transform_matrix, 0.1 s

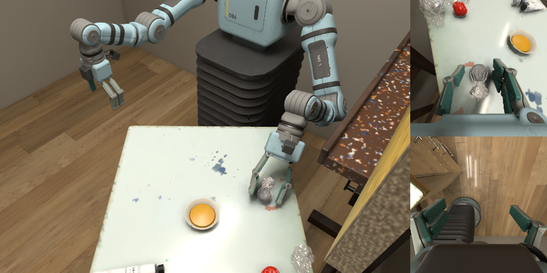R 553 -212 916, 0 0 -100, 0 -100 0, 120. L 523 385 908, 69 13 -71, 33 -93 16, 59. Camera 941 533 1549, -53 -44 -73, -64 77 0
right matrix: 1.000 0.000 -0.001 0.553 0.000 -1.000 -0.001 -0.212 -0.001 0.001 -1.000 0.916; gripper: 0.120
left matrix: 0.637 0.334 0.695 0.523 0.347 -0.929 0.129 0.385 0.688 0.159 -0.708 0.908; gripper: 0.059

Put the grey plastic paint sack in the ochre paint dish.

right matrix: 1.000 0.000 -0.001 0.553 0.000 -1.000 0.000 -0.212 -0.001 0.000 -1.000 0.916
left matrix: 0.638 0.334 0.694 0.523 0.348 -0.929 0.128 0.385 0.688 0.160 -0.708 0.908; gripper: 0.020
